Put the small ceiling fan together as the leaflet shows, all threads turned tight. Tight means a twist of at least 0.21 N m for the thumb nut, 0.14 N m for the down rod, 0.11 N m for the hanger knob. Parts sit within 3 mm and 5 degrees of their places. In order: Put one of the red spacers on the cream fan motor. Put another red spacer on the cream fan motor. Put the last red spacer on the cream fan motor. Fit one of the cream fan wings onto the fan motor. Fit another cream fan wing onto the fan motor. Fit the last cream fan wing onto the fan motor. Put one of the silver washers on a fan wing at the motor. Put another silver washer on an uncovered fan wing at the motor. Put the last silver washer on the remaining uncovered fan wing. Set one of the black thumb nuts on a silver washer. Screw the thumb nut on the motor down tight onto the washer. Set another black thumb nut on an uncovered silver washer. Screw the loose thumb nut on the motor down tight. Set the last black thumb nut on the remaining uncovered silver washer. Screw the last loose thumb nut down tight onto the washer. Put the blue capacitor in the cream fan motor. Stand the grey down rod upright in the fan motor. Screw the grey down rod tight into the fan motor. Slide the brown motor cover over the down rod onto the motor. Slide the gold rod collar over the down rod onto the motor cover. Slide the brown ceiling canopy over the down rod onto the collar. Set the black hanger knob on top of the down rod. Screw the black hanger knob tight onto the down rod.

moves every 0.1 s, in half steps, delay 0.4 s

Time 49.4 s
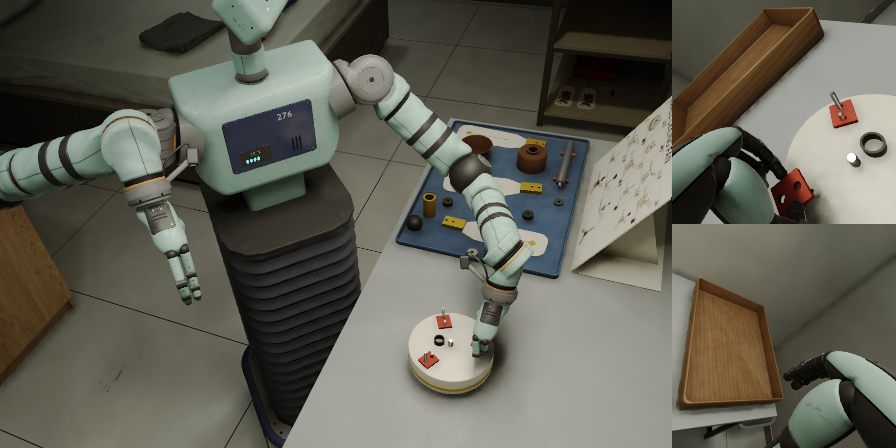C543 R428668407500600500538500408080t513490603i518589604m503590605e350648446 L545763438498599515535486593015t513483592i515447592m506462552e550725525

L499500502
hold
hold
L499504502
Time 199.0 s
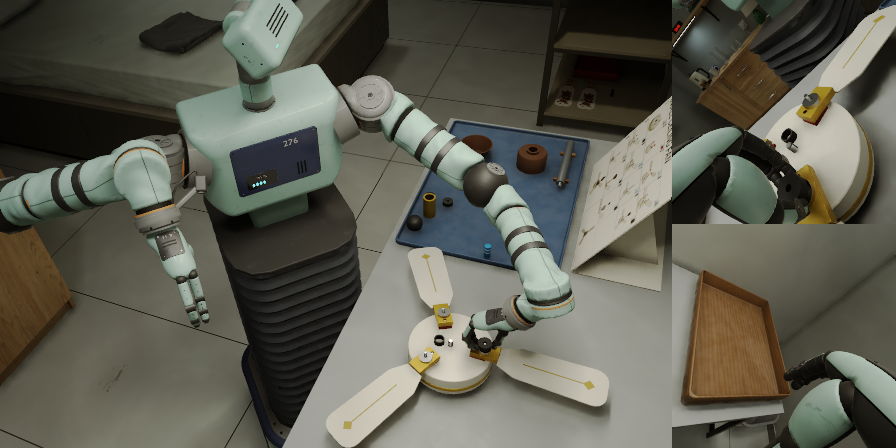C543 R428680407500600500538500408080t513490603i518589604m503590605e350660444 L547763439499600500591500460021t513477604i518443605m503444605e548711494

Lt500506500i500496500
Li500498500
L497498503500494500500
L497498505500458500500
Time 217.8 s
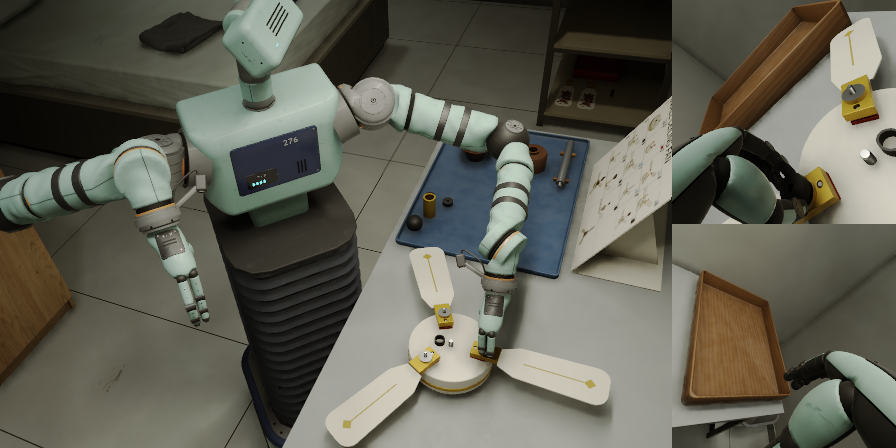C543 R428680407500600500538500408080t513490603i518589604m503590605e350660444 L547762439500600500526500597018t512476604i517443605m503446604e570709531

L495502503500536500500t499476491m501502499
hold
Lt495477491
hold
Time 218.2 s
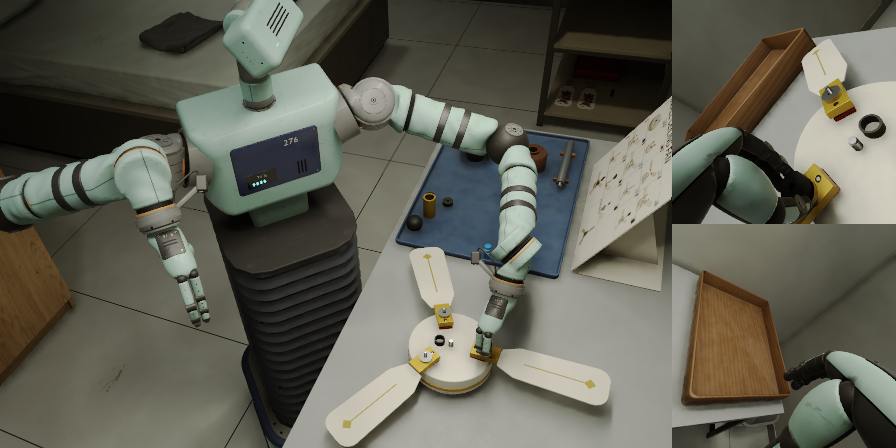C543 R428680407500600500538500408080t513490603i518589604m503590605e350660444 L548762438500600500556500583018t517475604i516442605m503447604e569711528

L493502504500504500500
L495504503500516500500
L495504503502526501500t494477491m501503499
L493502504502520501500
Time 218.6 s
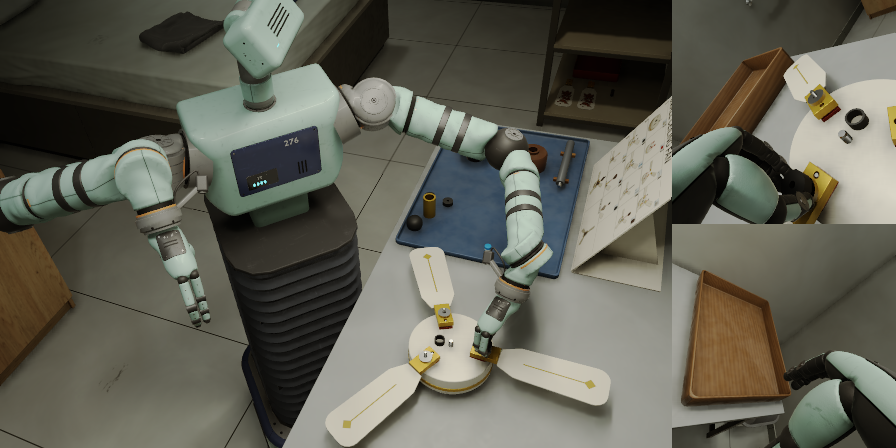C543 R428680407500600500538500408080t513490603i518589604m503590605e350660445 L548762438500600499564500577018t518475604i516442605m503447604e569711527

L493504504500510500500
Lt493478490i502518494
hold
L495504505502502500500t494483494i501514496m501502499
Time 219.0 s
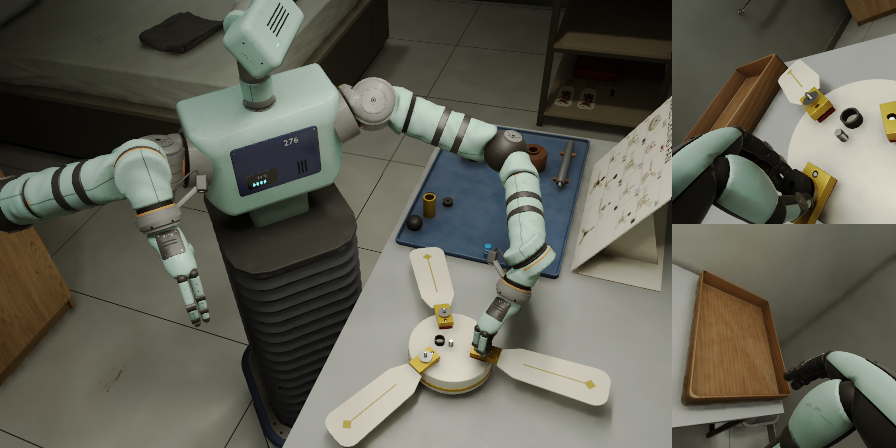C543 R428680407500600500538500408080t513490603i518589604m503590605e350660445 L548762438500600500571500570018t517475604i516442605m503447604e568712525

L495502505502492500500t497494499i499505499m500501500
L495502505500482500500t500501500i499500500m500499500
L495500505500480500500t500501500i499499500
L495498503500482502500t500501500i499498500m500498500
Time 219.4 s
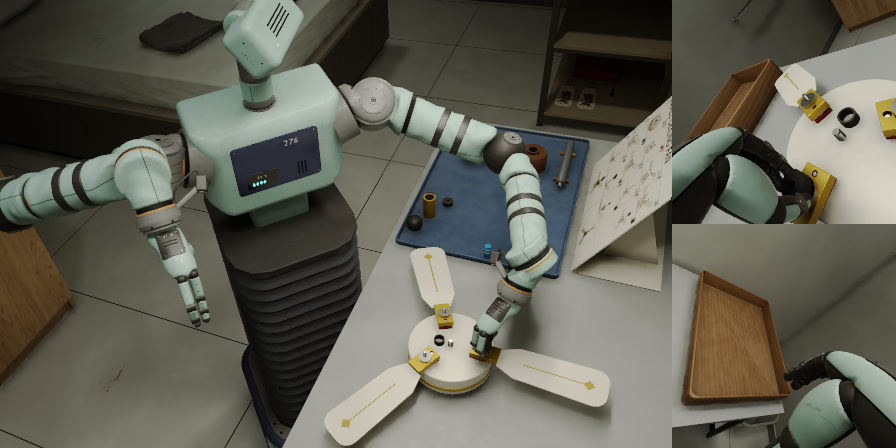C543 R428680407500600500538500408080t513490603i518589604m503590605e350660445 L548762438500600499572500569018t517475604i518441605m503447604e568712525

L497496503500486502500t500502500i499498500m500497500
L497494503500492500500t500507500i500494500m500493501
L497496503500496500500t498509500i501495500m501490501
L499496502t497507500i502498500
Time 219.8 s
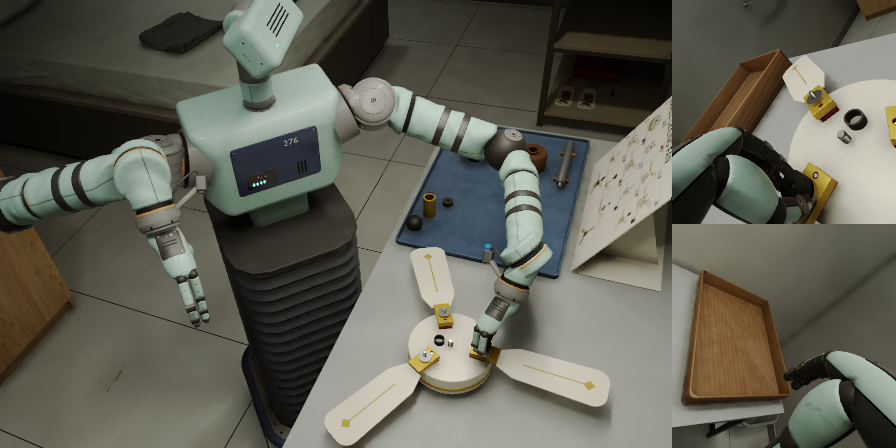C543 R428680407500600500538500408080t513490603i518589604m503590605e350660445 L548762438500600500562500578021t517477604i516440605m503446604e569711528

Lt497503500m500496500
Lm500499500
hold
Lt499500500
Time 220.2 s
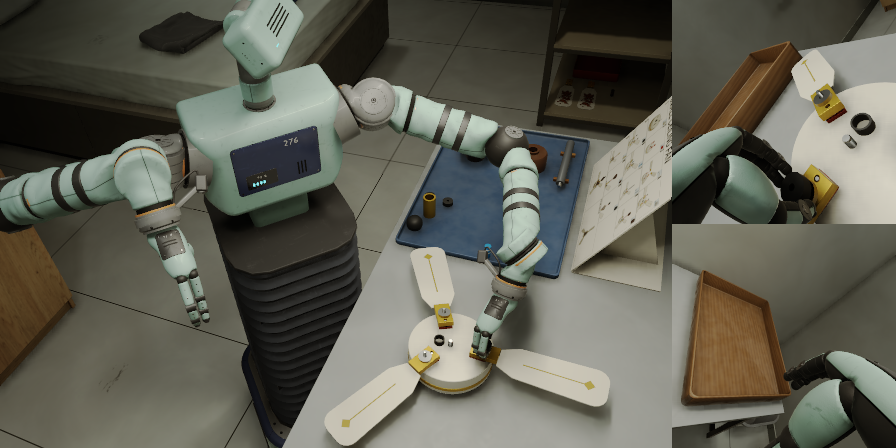C543 R428680407500600500538500408080t513490603i518589604m503590605e350660445 L547762438500600500557500582035t516484604i516435605m503438605e569711528

hold
L500498500
hold
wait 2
L499498502500478498500t500495500i501505500m500505500
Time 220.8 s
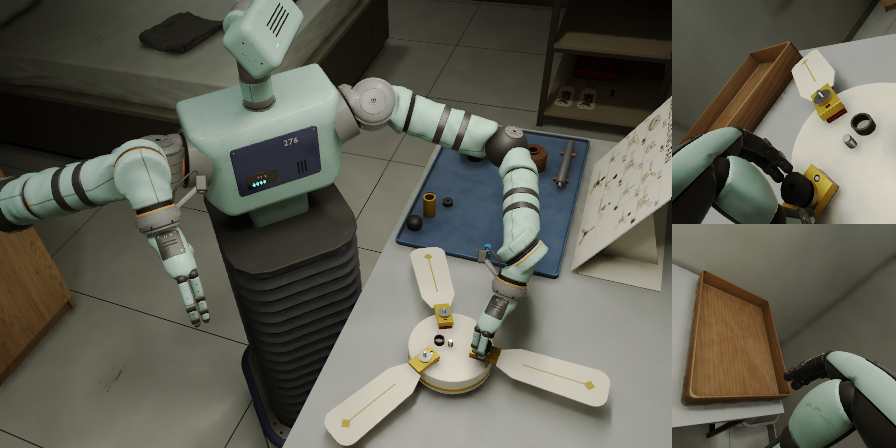C543 R428680407500600500538500408080t513490603i518589604m503590605e350660445 L547762438500600500558500582037t513486604i517436605m503436605e569711528

L497498503500454498500t500489500i501511500m500510500
L497496503500450500500t500489500i500511500m500511500
L497496503500456500500t500494499i500503499m500501500
L499496502500476500500t501488496i499507497m500501499
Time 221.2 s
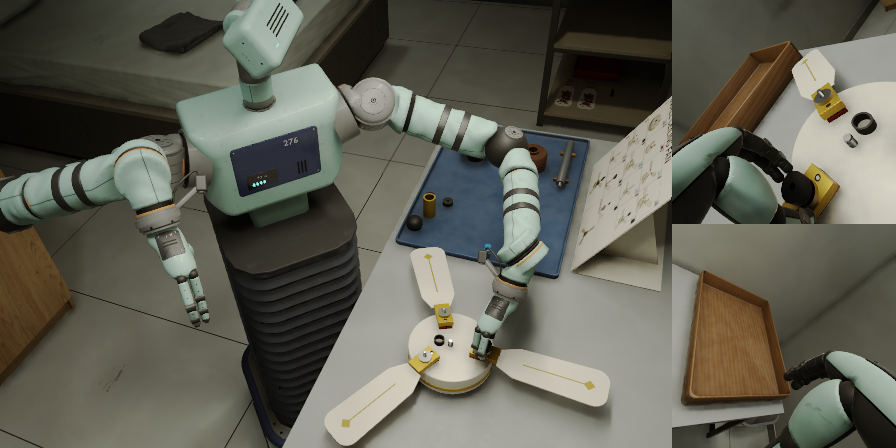C543 R428680407500600500538500408080t513490603i518589604m503590605e350660445 L548762438500600500552500585036t513485604i517437605m503436605e570710529

Lt503478492i499513495m500503498
Lt504478492i499515495m500505498
Lt504477492i499517495m500506498
Li499518494m500506498
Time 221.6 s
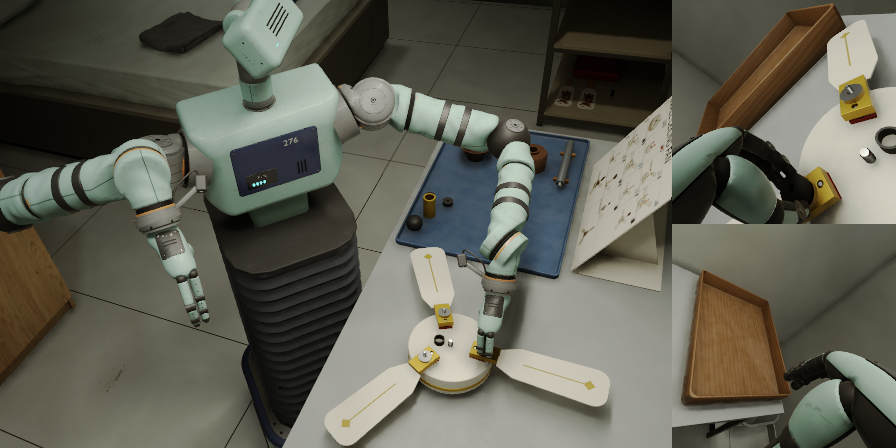C543 R428680407500600500538500408080t513490603i518589604m503590605e350660445 L547762438500600500524500597021t512477604i518443605m503443605e571708531

Lt505477491
L498498500t505479493i499516495m501504499
L499500502500502500500t504483495i499512497m501502500
L499502502500506500500t505481493i499514496m500503499
L498504500500514500500t505478492i499516495m500505498
L499504502500530500500t505476491i499518494m500506498
